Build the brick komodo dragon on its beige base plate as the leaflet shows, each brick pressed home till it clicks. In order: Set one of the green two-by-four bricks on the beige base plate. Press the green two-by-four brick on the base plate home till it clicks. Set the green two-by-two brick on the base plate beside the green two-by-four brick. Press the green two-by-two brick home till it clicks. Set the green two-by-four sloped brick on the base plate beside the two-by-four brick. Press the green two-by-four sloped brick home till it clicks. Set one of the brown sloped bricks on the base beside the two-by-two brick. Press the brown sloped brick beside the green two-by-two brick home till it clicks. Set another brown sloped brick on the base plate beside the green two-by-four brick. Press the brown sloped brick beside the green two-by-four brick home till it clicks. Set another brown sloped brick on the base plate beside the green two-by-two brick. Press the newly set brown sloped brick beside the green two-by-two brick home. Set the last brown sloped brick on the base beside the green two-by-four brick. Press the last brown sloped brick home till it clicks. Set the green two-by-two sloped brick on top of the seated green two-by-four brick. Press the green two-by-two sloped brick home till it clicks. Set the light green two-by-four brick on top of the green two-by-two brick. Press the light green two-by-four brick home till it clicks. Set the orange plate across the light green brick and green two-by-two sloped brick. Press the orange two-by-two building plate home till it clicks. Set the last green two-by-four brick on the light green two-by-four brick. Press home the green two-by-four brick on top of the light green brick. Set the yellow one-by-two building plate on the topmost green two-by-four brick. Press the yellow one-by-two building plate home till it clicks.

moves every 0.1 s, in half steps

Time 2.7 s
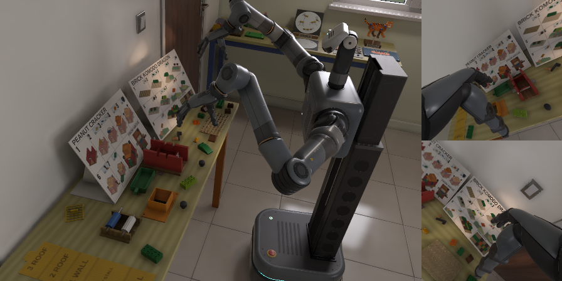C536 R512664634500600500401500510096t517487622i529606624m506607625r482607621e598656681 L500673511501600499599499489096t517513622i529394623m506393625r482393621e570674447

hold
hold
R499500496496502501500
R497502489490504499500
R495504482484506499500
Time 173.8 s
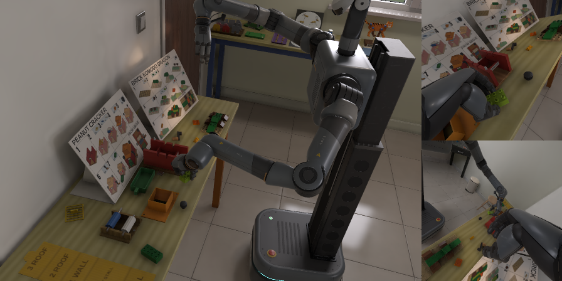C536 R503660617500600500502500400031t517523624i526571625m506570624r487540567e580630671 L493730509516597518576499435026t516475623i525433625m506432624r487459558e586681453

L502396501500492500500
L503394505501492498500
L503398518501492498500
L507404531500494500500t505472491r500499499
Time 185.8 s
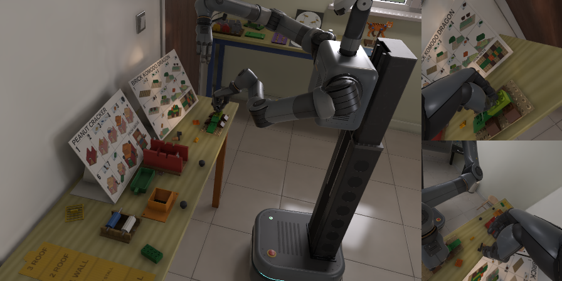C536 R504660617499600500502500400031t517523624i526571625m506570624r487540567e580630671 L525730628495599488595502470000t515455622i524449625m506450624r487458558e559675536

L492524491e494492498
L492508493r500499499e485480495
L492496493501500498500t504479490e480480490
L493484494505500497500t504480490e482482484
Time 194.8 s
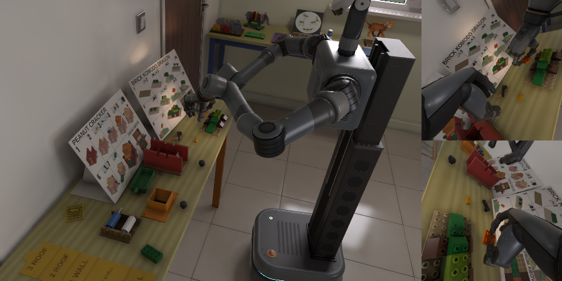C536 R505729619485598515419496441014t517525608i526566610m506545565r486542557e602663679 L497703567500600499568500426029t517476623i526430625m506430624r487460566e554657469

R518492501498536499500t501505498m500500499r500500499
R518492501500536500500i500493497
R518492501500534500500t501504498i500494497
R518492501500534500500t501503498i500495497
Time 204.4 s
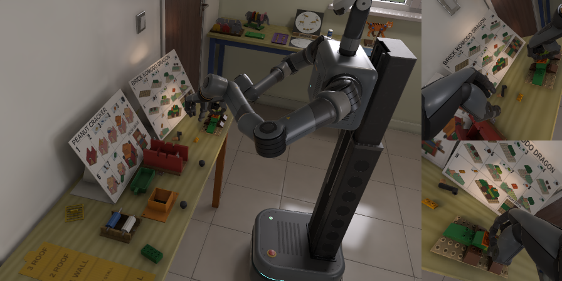C536 R520733620498600499408499540000t517540605i524549606m506544570r487540561e612683671 L498703567500600499568500426029t517476623i526430625m506430624r487460566e554657469

R504506501
R504496501m500500497r500500497
R504484501m500500497
R502470501m500500497r500501498
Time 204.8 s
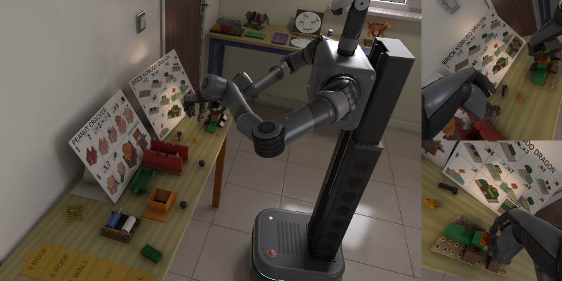C536 R521731621500600499408501540000t517540607i524549608m506544566r487540558e612682672 L497703567500600499568499426029t517476623i526430625m506430624r487460566e554657469

R501464498m500500497
R500478500m500501498r500501499
Rr500501499
Rr500501499
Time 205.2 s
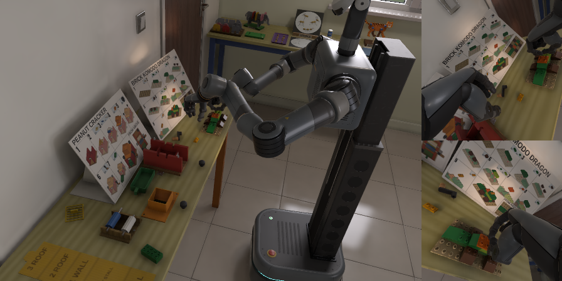C536 R521727620500600499408501540000t517540607i524549608m506545563r487542557e611681673 L497703567500600499568500426029t517476623i526430625m506430624r487460566e554657469

Rr500502499
R501496498 L501500496t500503500i500497500m500497500
R501482498t500498501i500503500m500499502r500500502 L497504476501492498500t500508500i501492500m500492500
R496464499500496500500t500485502i502518502m500500506r500497506e489484507 L490506449502482499500t500508500
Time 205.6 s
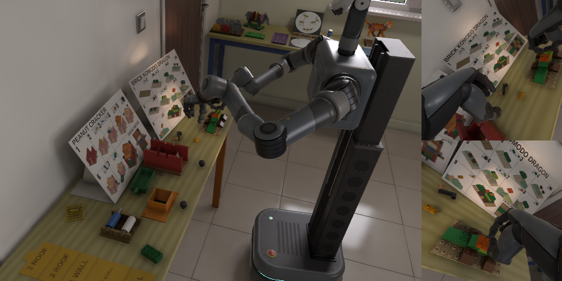C536 R521724620500600499408501540000t517539607i524551608m506544565r487542558e611681673 L497704564501600500571499429040t517481623i526425625m506425624r487460566e555657468

R479440500500484500500t500478502i503528502m500498508r500499507e479468515 L485510425502474499500
R459420498500472500500t500480501i502522500m500499508r500499508 L484512407503468497500
R444414498500464500500t500488500i501512499m500500506 L484512401503464497500
R438418498500464500500t500495499r500499503 L482512401505464497500
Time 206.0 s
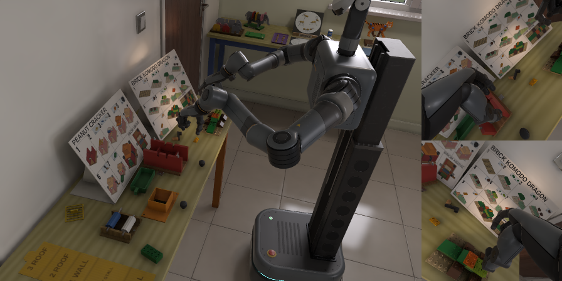C536 R511708620500600499402501519027t517516609i527577609m506543574r487541566e604673675 L493706544502600503586500449046t517484623i526422625m506422624r487460566e563656457

R434422499500464500500t501498499i500501500 L481512403505466497500e542484456
R432424498500464500500 L483512403503466497500e539480461
R430424498499464502500i500499500 L484514401502464499500
R430426498499464502500 L484514401504464499500
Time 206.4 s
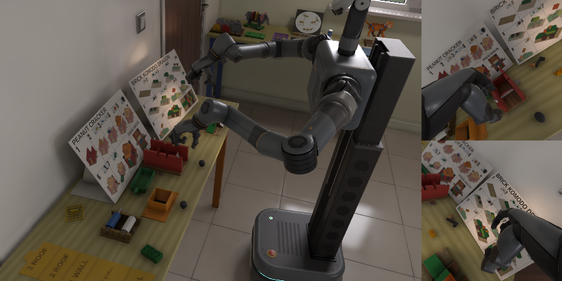C536 R496691620500600500400500492029t517515608i527577609m506544575r487540567e594665674 L489709523502600506596499473046t517485623i526422625m506422624r487460566e572653448

R430432498500464500500 L484512401504466499500
R432444498500468500500 L484512401504466499500
R448472499499476502500 L482512401504464499500
R471500500499484502500 L483512403504464501500
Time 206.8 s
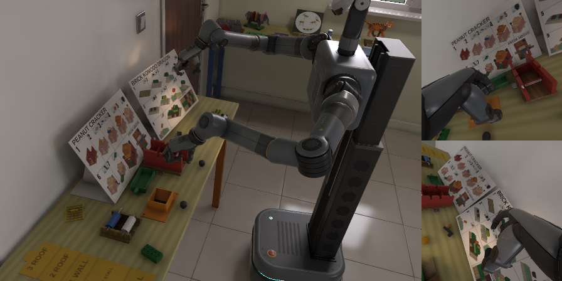C536 R483682619501600500404501471028t518515608i527577609m506544575r487540567e582659670 L485712501501599510600499500046t517485623i526422625m506422624r487460566e580650442

R487508500 L485514404504464501500e525482485
L485512404504466501500
L484512401504466501500
L485512402504464501500
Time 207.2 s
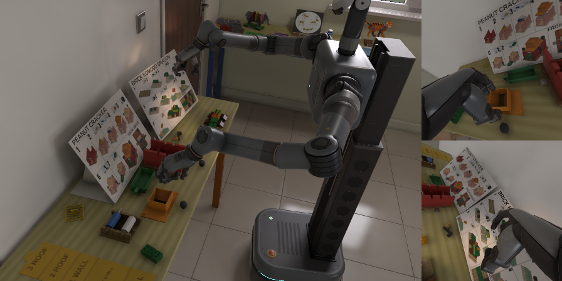C536 R482683619500600499405500469028t518515608i527577609m506544575r487540567e582659669 L481714480497599513597500526046t517485623i526422625m506422624r487460566e585647439

L484512401504464501500
L483512403504466501500
L485514404504466501500
L485512404503464503500
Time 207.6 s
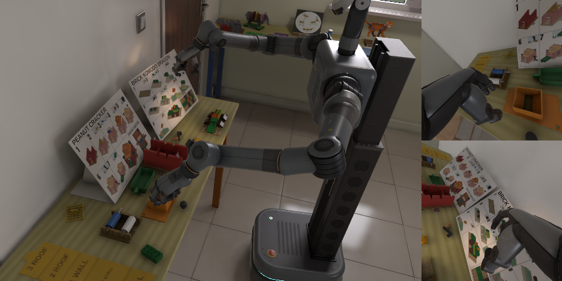C536 R482683619500600499405500469028t518515608i527577609m506544575r487540567e582659669 L478717459492598515586499551046t517485623i526422625m506422624r487460566e588648438

L485514404503464503500
L485516404501466502500e493510504
L485520404501466502500e488512507
L484524407503464505500
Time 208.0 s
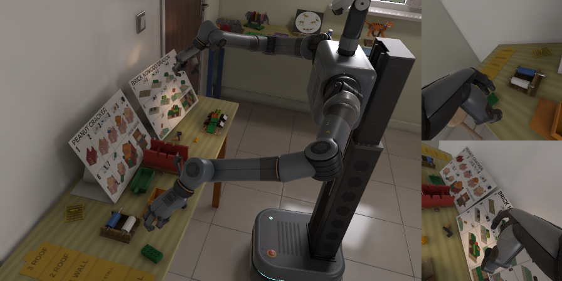C536 R482683619500600499405500469028t518515608i527577609m506544575r487540567e582659669 L474721437486598515570499572046t517485623i526422625m506422624r487460566e586650439

L487536417503466505500
L490542430501470504500
L492542458499478502500
L496534484499488502500
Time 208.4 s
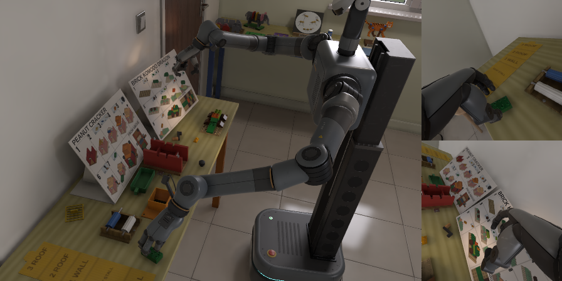C536 R482683619500600499405500469028t518515608i527577609m506544575r487540567e582659669 L472730425481597513554499584046t517485623i526422625m506422624r487460566e582658443

L499518498499494502500
hold
hold
hold
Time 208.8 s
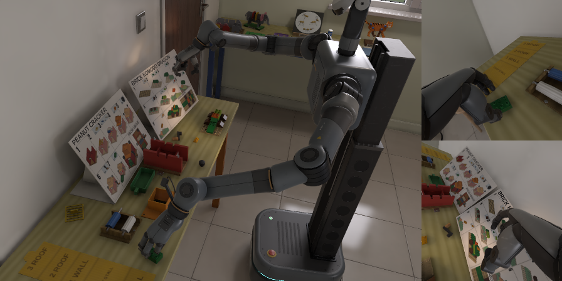C536 R482683619500600499405500469028t518515608i527577609m506544575r487540567e582659669 L472731424480597512553500585046t517485623i526422625m506422624r487460566e582659443

L502514499500502500500
L504526495500504500500
L501532496
L499530498
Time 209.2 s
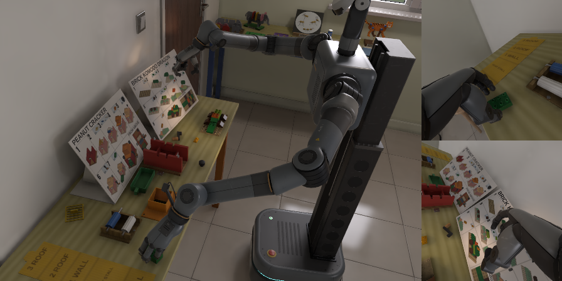C536 R482683619500600499405500469028t518515608i527577609m506544575r487540567e582659669 L472736424480597513554500584046t517485623i526422625m506422624r487460566e582662444

L499528502
L500520500
L500512500
L500506500
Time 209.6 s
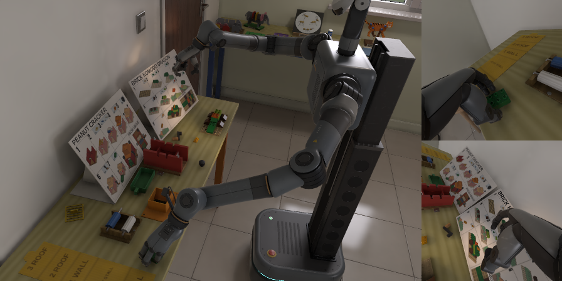C536 R482683619500600499405500469028t518515608i527577609m506544575r487540567e582659669 L472740424480597513554500584046t517485623i526422625m506422624r487460566e581665446

L500504500
hold
hold
Lt500497500i500503500m500502500
Lt500494500i500505500m500505500
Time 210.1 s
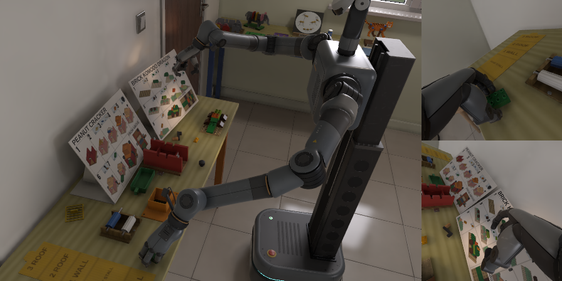C536 R482683619500600499405500469028t518515608i527577609m506544575r487540567e582659669 L472741424480597513554500584043t517483623i526424625m506423624r487460566e580665446

Li499505500
Lt500496500i499505500m500505500
Lt500496500i499505500m500505500
Li499506500m500505500
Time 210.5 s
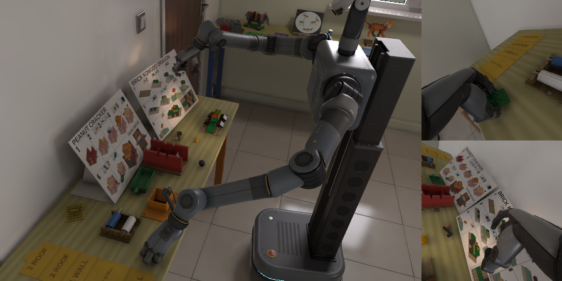C536 R482683619500600499405500469028t518515608i527577609m506544575r487540567e582659669 L472741424480597513554500584031t517478624i526430625m506430624r487460566e580665446

Lt500496500i499506500m500505500
Lt500501500i500501500m500505500
Lt501495499i500503499m500502499
Lt502483496i499508497m500505497r500499498
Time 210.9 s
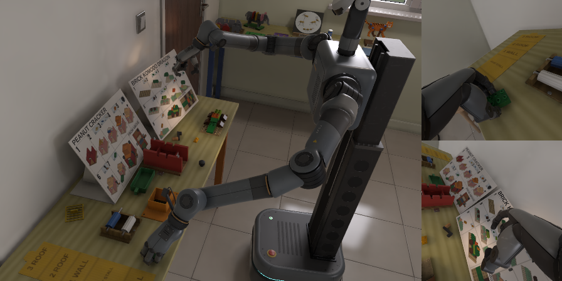C536 R482683619500600499405500469028t518515608i527577609m506544575r487540567e582659669 L472741424480597513554500584028t517478624i525433625m506433624r487460566e581665446

Lt502472492i499513496m500509496r500500497
Lt503471491i499514496m500511496r500500497
Li499515496m500512496r500500497
Lr500500497
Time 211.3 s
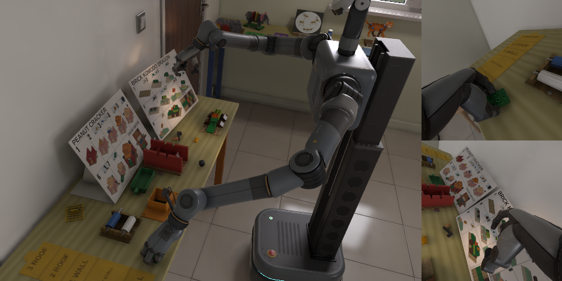C536 R482683619500600499405500469028t518515608i527577609m506544575r487540567e582659669 L472741424480597513554500584026t516475623i525433625m506433624r487460562e580665446

Lm500513495r500500497
Lr500500497
hold
L502496501r500499498
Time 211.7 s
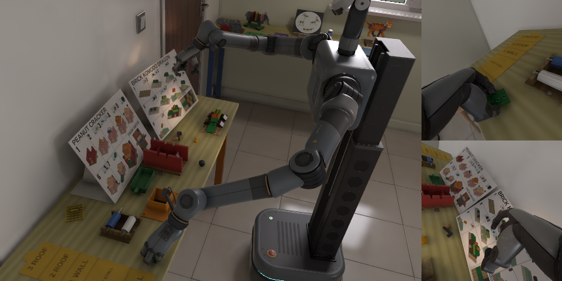C536 R482683619500600499405500469028t518515608i527577609m506544575r487540567e582659669 L472741424480597513554500584026t516475623i525433625m506433624r487459559e581665446

L502482501
L503462505498502499500
L510440524500508500500r500499498e521454473
L522428546500514500500
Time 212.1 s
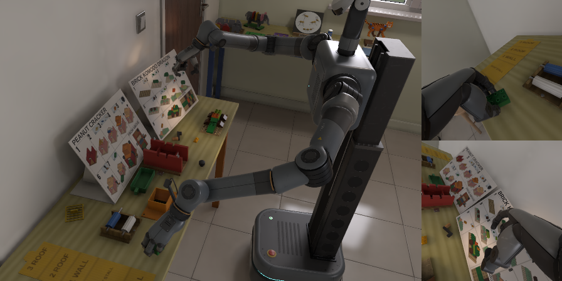C536 R482683619500600499405500469028t518515608i527577609m506544575r487540567e582659669 L473731427481597513558501582026t516475623i525433625m506433624r487458557e583660443

L534436567500516500500
L539454585502518499500
L543474594502518499500
L544484597501518498500
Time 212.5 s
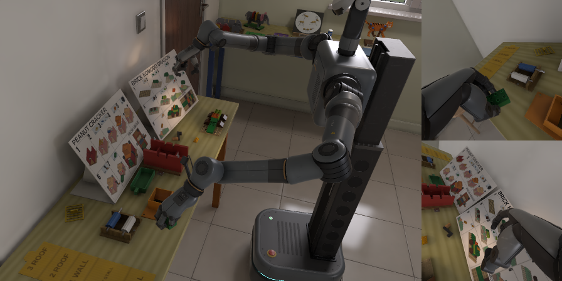C536 R482683619500600499405500469028t518515608i527577609m506544575r487540567e582659669 L482722446483597515568501574026t516475623i525433625m506433624r486458556e591650437

L544490599501518498500
L544494599500518500500e514482494
L544496599502518501500e507482496
L546496599502518499500e509492497
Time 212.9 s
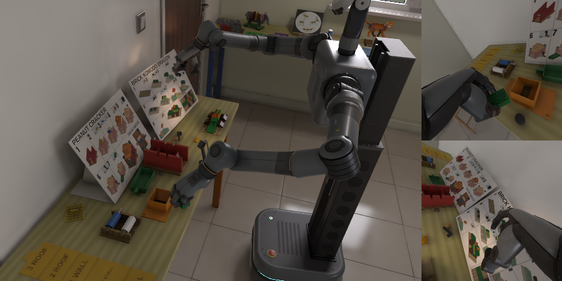C536 R482683619500600499405500469028t518515608i527577609m506544575r487540567e582659669 L492721467485597517577501564026t516475623i525433625m506433624r486458556e595645435

L544496599501518498500e507502498
R500500500 L544496599501518498500e500506500
L544496599502516501500
L542496598502516501500
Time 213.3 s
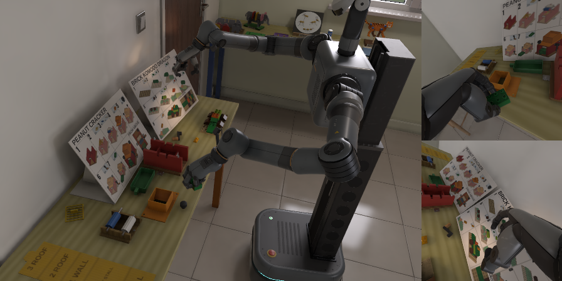C536 R482683619500600499405500469028t518515608i527577609m506544575r487540567e582660669 L501720489487597519584501554026t516475623i525433625m506433624r486458556e595647435

L541496600501518498500
L541494600501518498500
L537494601500518500500e476538516
L534496602500518500500e468542522
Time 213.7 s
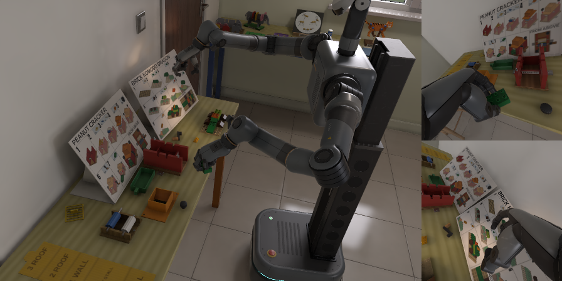C536 R482683619500600499405500469028t518515608i527577609m506544575r487540567e582659669 L510718511490597521591500542026t516475623i525433625m506433624r486458556e591655438

L530496603500518500500
L527496604502518499500
L523494605502518499500
L519496604500518500500e449548552
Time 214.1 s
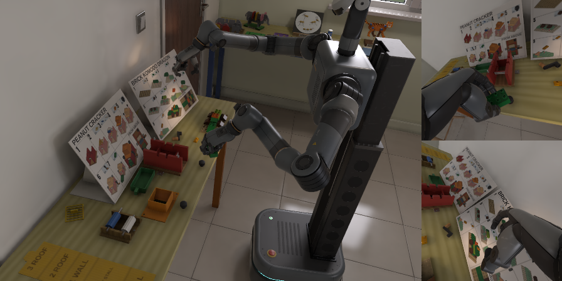C536 R482683619500600500405500469028t518515608i527577609m506544575r487540567e582659669 L516717533493597523596500530026t516475623i525433625m506433624r486458556e583667446

L516494607500518500500e444544561
L514494608500518500500e445540567
L510494607500518500500e445534571
L506496604500516500500e449528574
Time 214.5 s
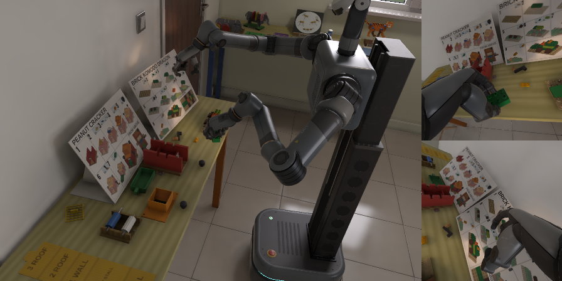C536 R482683619500600500405500469028t518515608i527577609m506544575r487540567e582659669 L519717557496597523599500517026t516475623i525433625m506433624r486458556e571676461

L506496606502516501500e451522579
L506494606502518501500
L506494606500518500500
L506494606500518500500
